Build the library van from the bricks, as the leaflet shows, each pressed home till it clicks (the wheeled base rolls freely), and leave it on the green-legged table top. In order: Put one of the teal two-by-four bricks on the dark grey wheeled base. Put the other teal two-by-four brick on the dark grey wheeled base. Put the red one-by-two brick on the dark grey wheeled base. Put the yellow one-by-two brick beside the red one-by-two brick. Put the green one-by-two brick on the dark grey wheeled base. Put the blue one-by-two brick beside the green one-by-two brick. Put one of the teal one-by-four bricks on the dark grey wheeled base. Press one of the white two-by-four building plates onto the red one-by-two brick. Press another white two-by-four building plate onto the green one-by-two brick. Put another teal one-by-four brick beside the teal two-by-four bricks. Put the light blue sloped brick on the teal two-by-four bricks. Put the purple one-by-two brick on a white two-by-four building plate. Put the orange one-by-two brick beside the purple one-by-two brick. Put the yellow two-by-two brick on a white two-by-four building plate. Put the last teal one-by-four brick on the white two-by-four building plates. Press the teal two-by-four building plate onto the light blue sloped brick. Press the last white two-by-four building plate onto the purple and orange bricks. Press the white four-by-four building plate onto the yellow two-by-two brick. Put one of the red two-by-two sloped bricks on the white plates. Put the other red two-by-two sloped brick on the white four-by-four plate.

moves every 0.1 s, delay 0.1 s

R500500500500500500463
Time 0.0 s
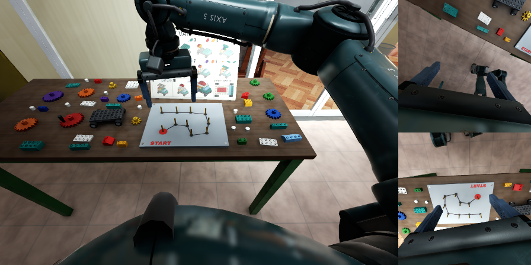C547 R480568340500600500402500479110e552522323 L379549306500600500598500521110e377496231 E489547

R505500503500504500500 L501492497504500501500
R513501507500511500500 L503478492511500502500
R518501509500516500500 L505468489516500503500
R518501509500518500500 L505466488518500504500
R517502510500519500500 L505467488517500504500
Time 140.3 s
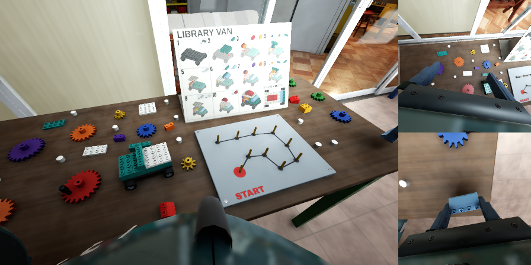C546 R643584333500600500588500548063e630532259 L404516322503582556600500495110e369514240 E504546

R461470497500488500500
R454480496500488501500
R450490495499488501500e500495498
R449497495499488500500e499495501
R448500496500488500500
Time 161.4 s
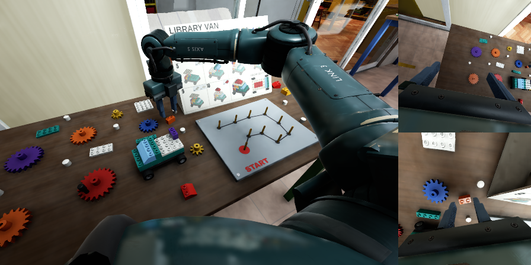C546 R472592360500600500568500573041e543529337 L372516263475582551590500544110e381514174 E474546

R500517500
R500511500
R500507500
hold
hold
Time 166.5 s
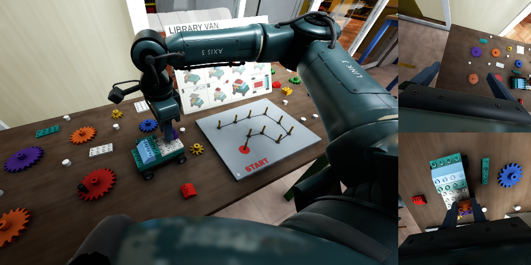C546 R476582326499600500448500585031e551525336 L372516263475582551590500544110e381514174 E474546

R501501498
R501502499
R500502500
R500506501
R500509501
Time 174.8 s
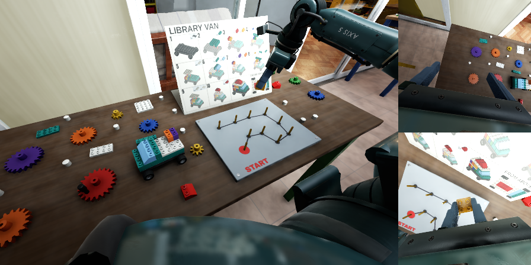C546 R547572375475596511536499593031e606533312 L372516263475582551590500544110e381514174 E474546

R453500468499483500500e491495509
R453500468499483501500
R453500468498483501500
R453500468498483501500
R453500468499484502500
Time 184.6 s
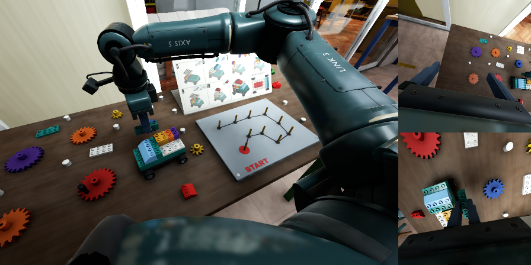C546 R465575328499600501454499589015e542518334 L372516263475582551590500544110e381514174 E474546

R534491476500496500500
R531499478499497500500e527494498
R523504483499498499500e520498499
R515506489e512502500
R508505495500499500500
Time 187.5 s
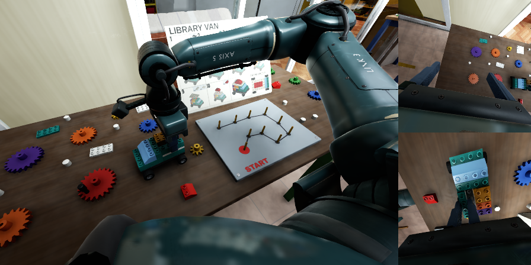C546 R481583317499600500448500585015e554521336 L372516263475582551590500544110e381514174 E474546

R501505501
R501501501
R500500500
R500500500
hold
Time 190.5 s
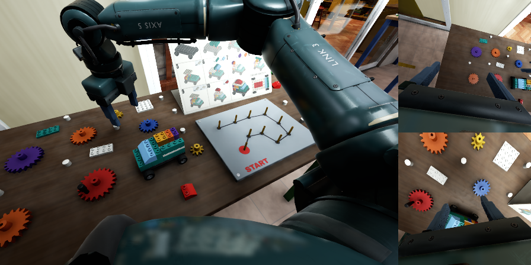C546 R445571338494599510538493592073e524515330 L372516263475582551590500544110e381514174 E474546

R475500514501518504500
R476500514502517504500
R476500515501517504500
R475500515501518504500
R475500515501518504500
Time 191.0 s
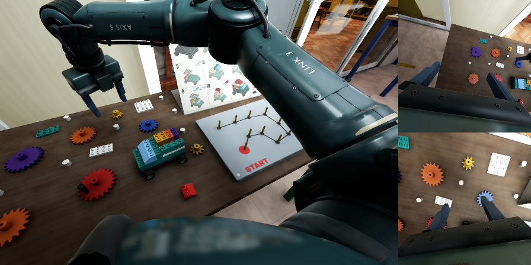C546 R432571346491599514567495574073e510517324 L372516263475582551590500544110e381514174 E474546

R475500514501517504500
R477500513501516504500
R480501512501515504500
R486500509500511503500
R493500505500505501500
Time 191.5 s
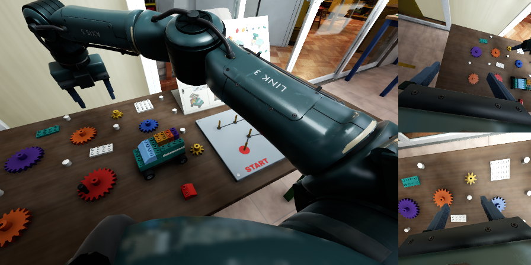C546 R420571352489598517585500552073e496522314 L372516263475582551590500544110e381514174 E474546

hold
hold
hold
hold
hold
B501502500
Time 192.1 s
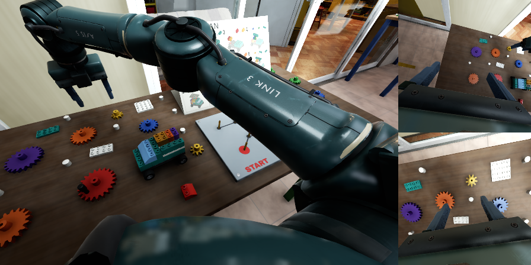C546 R420571352489598518586500551073e495523313 L372516263475582551590500544110e381514174 E474546

B502507500
B504513500
B506519500
B508523500
B509527500
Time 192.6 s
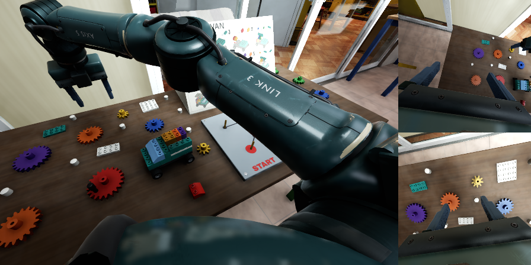C546 R420571352489598518586500551073e494522313 L372516263475582551590500544110e381514174 E474546

B510531500
B511534500
B512535500
B512536500
R500500500 B512536501
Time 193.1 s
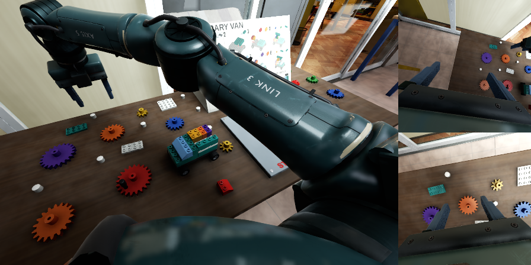C546 R420571352489598518586500551073e494522313 L372516263475582551590500544110e381514174 E474546

B511535501
B511533500
B510530500
B509527500
B507523500
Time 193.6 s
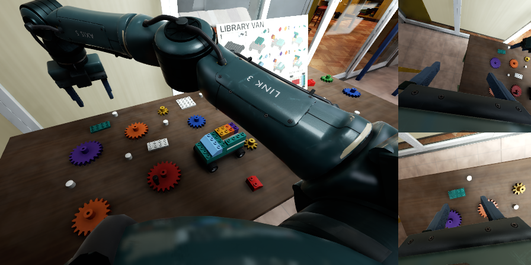C546 R420571352490598518586500551073e495523313 L372516263475583551590500544110e381514174 E474546

B506518500
B504512500
B502507500
hold
hold
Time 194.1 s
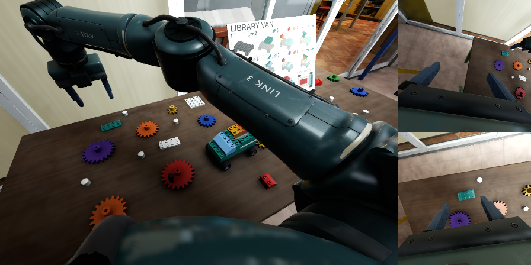C546 R420571352490598518586500551073e495523313 L372516263475582551590500544110e381514174 E474546

hold
hold
hold
R500511500
R500522501
R500528501
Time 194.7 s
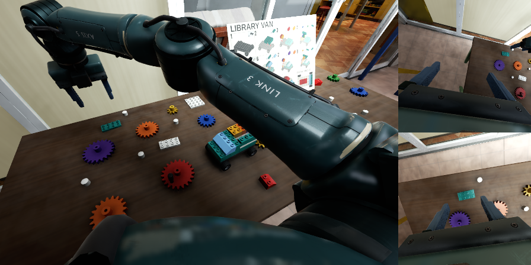C546 R420574352490598518586500552073e495525314 L372516263475582551590500544110e381514174 E474546

R500528500
R500523500
R500517500
R500510501
R500506501
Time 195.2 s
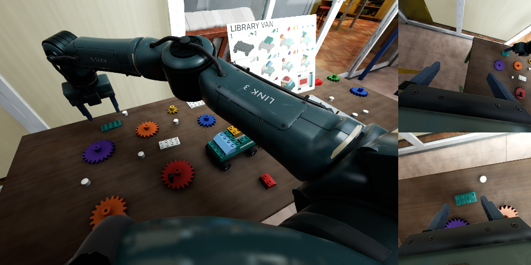C546 R420586352489598518586500552073e496530316 L372516263475582551590500544110e381514174 E474546

hold
hold
hold
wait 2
R500513500
R499524501
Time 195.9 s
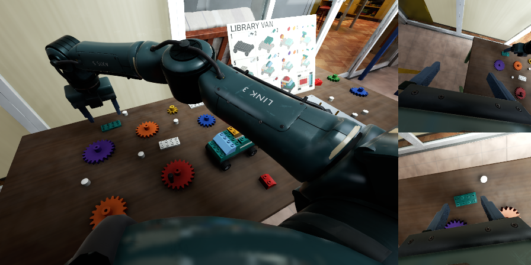C546 R420589353489598518586500552073e495531316 L372516263475582551590500544110e381514174 E474546

R500525501
R500518500
R500512499
R499506500
hold
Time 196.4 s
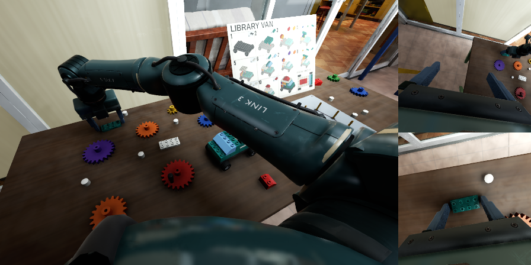C546 R419598353489598518586500551073e495536315 L372516263475582551590500544110e381514174 E474546

R500501500
R500501500500500500479
hold
hold
hold
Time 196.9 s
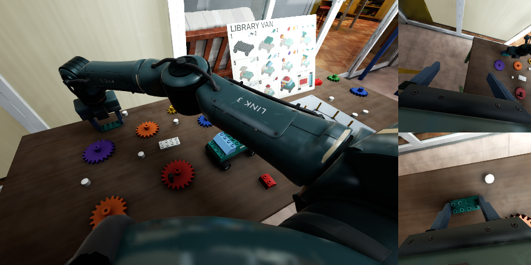C546 R419598353489598518586500551063e495536315 L372516263475582551590500544110e381514174 E474546

hold
hold
R500490500
R501479499500499500500
R508469497499493500500
R515464495499487499500
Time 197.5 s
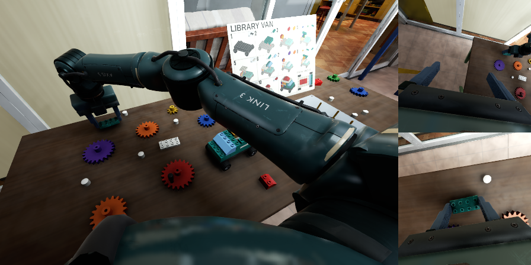C546 R421590352489598517583500555063e498531318 L372516263475582551590500544110e381514174 E474546

R522462494499484498500
R527465491499482498500
R533473489498481498500
R538481488498481498500
R542490487498481498500
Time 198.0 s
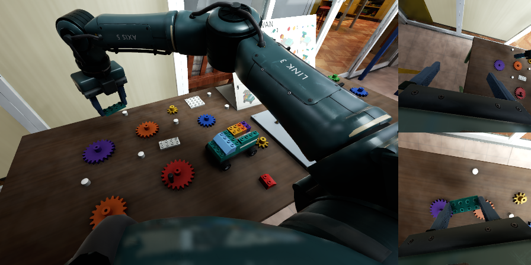C546 R436574347487598511561499579063e518519328 L372516263475582551590500544110e381514174 E474546

R544496486499481498500
R545500486499481499500
R545501486498481499500
R545501486498481499500
R544501486499481499500
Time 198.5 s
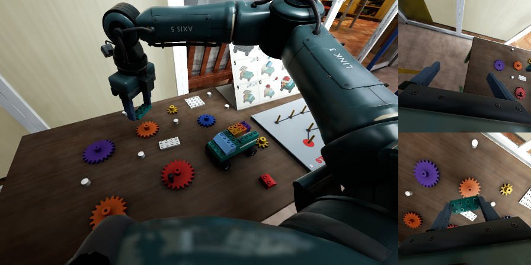C546 R461573340485599505529500596063e544518335 L372516263475582551590500544110e381514174 E474546

R545501486499482500500e545500499
R545501486499482500500e546503497
R545501486499481500500e544507495
R544501486499481500500e545508492
R545501486499481501500e545508488
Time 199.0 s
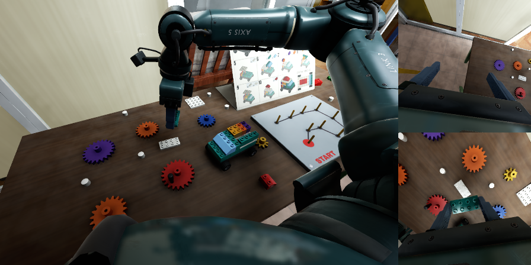C546 R485573332484599498494501600063e569520333 L372516263475582551590500544110e381514174 E474546

R545501487499481501500
R544501487499481501500
R544501486500481501500
R543500486500482501500
R540501487499484501500
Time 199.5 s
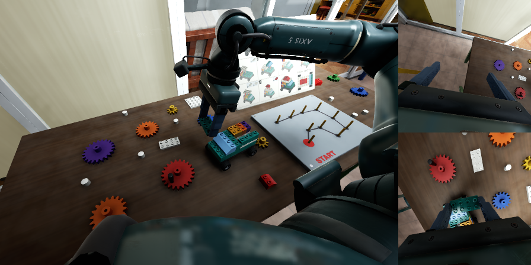C546 R509573325482598492460500592063e593526322 L372516263475582551590500544110e381514174 E474546

R532504490499488501500
R522505493500492501500
R511505497500496500500
R504504500
hold
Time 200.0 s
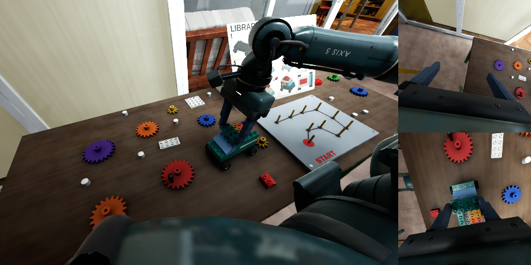C546 R519575322482598489448500585063e603530315 L372516263475582551590500544110e381514174 E474546

hold
R499500500
hold
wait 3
R499503500
R497506500
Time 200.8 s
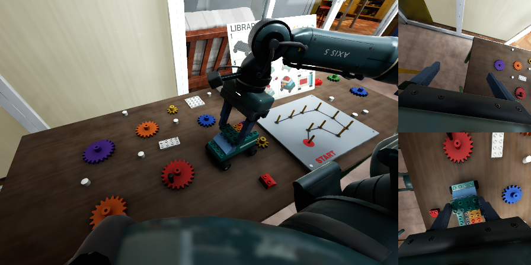C546 R519576322482598489448500586063e602530315 L372516263475582551590500544110e381514174 E474546

R498507501
R499506501
R500505501
R500504500
R500503500
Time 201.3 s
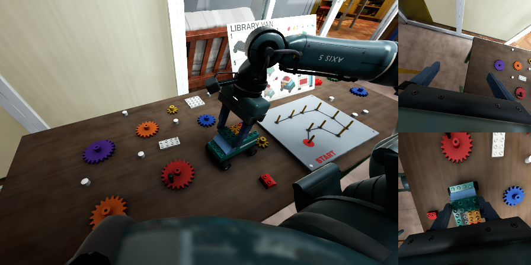C546 R518579322482598489448500586063e602531316 L372516263475582551590500544110e381514174 E474546

hold
R501502500
hold
R501501499
R501502499
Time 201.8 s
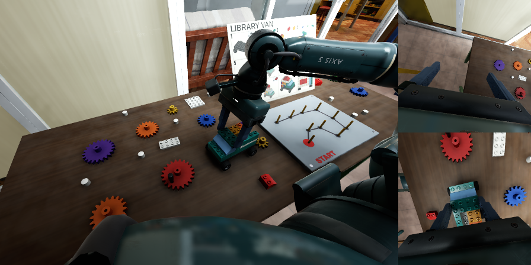C546 R519579322482598489448500586063e602531316 L372516263475582551590500544110e381514174 E474546

hold
R500504499
R499512499500500499500
R499519500
R500518500
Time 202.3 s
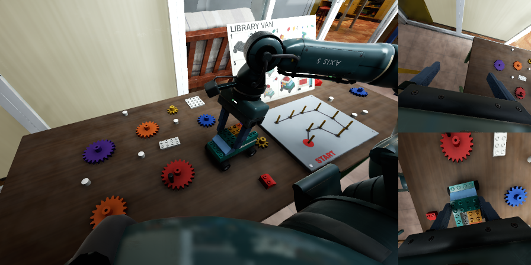C546 R518581322482598489448500585063e602532316 L372516263475582551590500544110e381514175 E474546

R501515501
R502508501
R502502501
R501500500
hold
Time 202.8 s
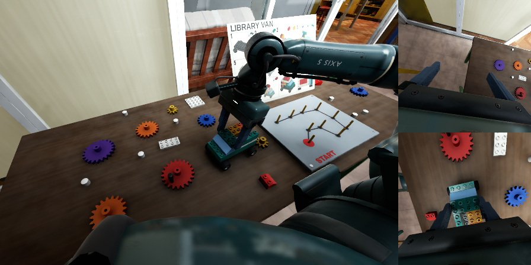C546 R518580322482598489448500586063e602532316 L372516263475582551590500544110e381514174 E474546

hold
hold
R500500500499500500500
R500500500499500500511
hold
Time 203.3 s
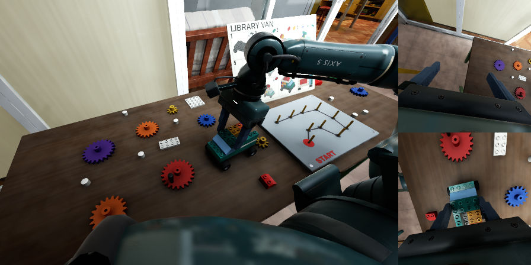C546 R518581322482598489448500586067e602532316 L372516263475582551590500544110e381514174 E474546

hold
hold
R500499500
R500492500
R499484501501499500500e498493501
R491486502502494500500e489490508
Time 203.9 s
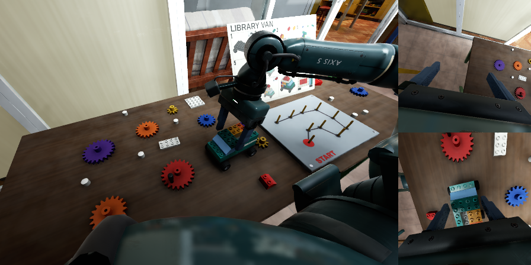C546 R518578322483598489448501585074e602530316 L372516263475582551590500544110e381514174 E474546

R482493504503488500500e481490515
R478498505503484499500
R479499505504483499500
R479500505504483500500
R479500505504483500500
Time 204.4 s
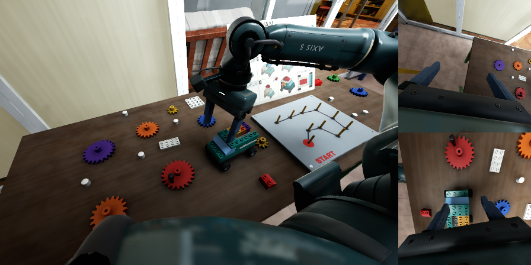C546 R509575324486599491428496570074e590527325 L372516263475582551590500544110e381514174 E474546

R479500505504482499500
R479500505504482499500
R479500505503483499500
R479500505503483499500
R479500505503483499500
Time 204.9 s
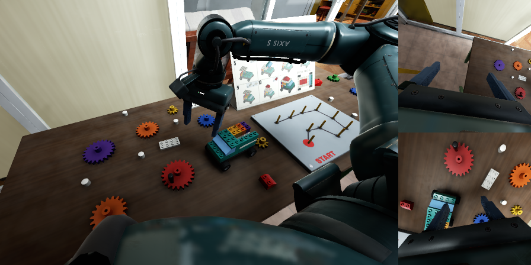C546 R497576327490599493410494542074e576525331 L372516263475582551590500544110e381514174 E474546

R479500505503482499500e477494507
R479501505503482499500
R479501505503483499500
R480502505503483499500
R480504505503483499500
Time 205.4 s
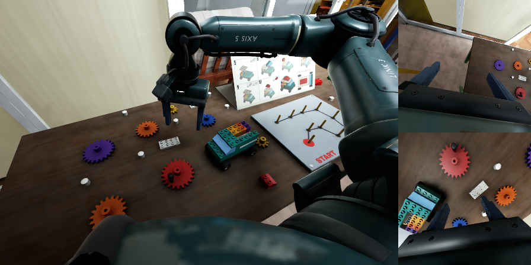C546 R486576330494600496401495510074e563523335 L372516263475582551590500544110e381514174 E474546

R481507504502482498500
R483510504502482498500
R486514504502483498500
R489518503502483498500
R492519502501486499500
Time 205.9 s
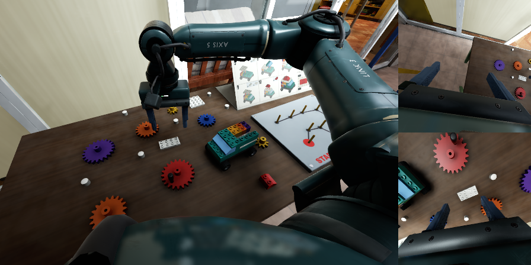C546 R477581332499600499403498476074e552526336 L372516263475582551590500544110e381514174 E474546

R495517501501490499500
R498512501501495499500
R499506500
R500502500
hold
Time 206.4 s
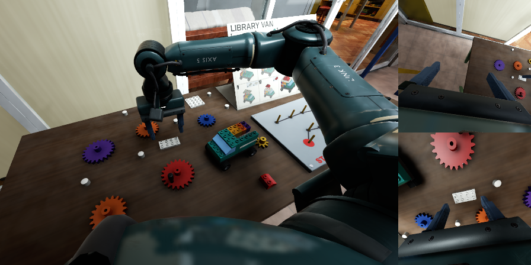C546 R475587332500600500407500464074e550528337 L372516263475582551590500544110e381514174 E474546

hold
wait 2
R500513500
R500524501
R500525500
R500518500
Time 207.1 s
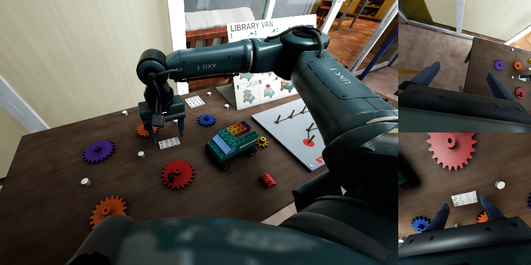C546 R475594332500600500407500464074e550532337 L372516263475582551590500544110e381514174 E474546

R500511500
R500506500
hold
R500501500
R500500500500500501478
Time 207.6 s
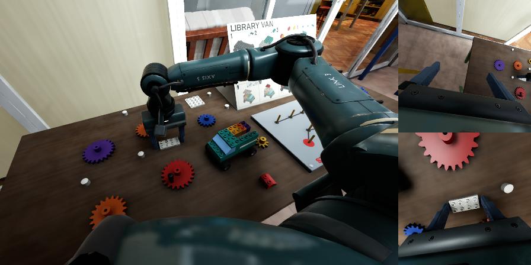C546 R475599332500600500407500464074e549534337 L372516263475582551590500544110e381514174 E474546

hold
hold
hold
hold
hold
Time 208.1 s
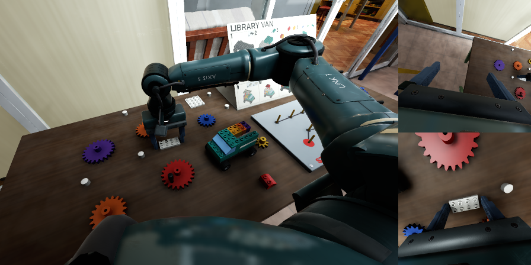C546 R475599332499600500407499464071e550534337 L372516263475582551590500544110e381514174 E474546

hold
hold
hold
hold
R500490500
R501480500e500486499
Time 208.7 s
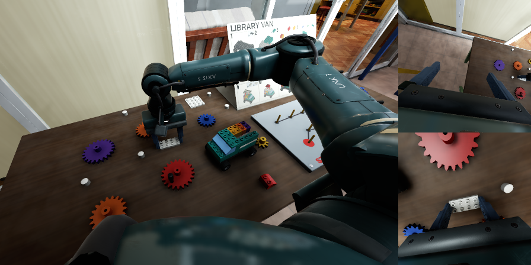C546 R475597332499600500407500464063e550533337 L372516263475582551590500544110e381514174 E474546

R505475500500506500500
R509474500500513500500
R513474499500516500500
R515475499499517500500
R517476499499518500500
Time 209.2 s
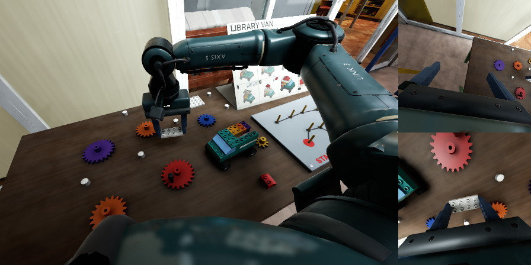C546 R480583332499600500401499486063e556526336 L372516263475582551590500544110e381514174 E474546

R519478499500518499500
R522482499500518499500
R525485500500518500500
R527490499500517500500
R528494499500517500500
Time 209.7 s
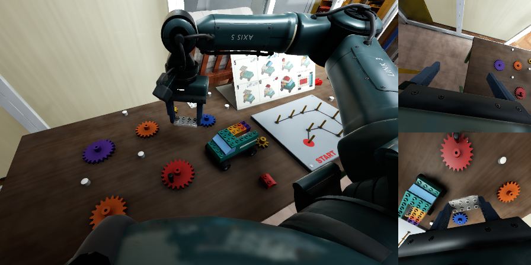C546 R493574332500600500402500519063e568522333 L372516263475582551590500544110e381514174 E474546

R529498499500518500500
R529499499500518500500
R529500499499517500500
R529500499499517500500e528501487
R530501499500518499500
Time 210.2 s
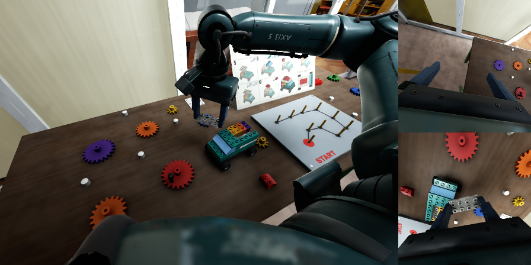C546 R509573332499600500414499551063e584523327 L372516263475582551590500544110e381514174 E474546

R530500499500518499500
R529500499500518500500
R529500498500518500500
R529501499500517500500
R529501499500516500500
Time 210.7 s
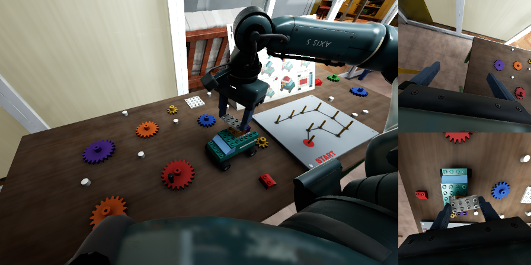C546 R525574331499600500436500577063e599527318 L372516263475582551590500544110e381514174 E474546

R525503499500514500500
R519505499500510499500
R511505500
R504504500
R500502500500500500500
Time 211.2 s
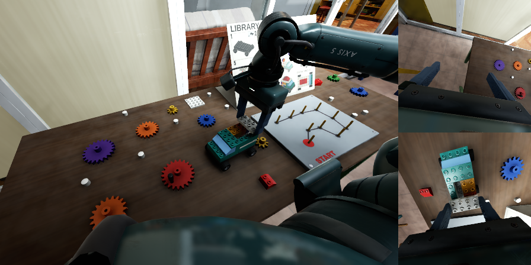C546 R533576331500600500448500585063e605530312 L372516263475582551590500544110e381514174 E474546

hold
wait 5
R499504501
R498508501
R499507500
R499505500
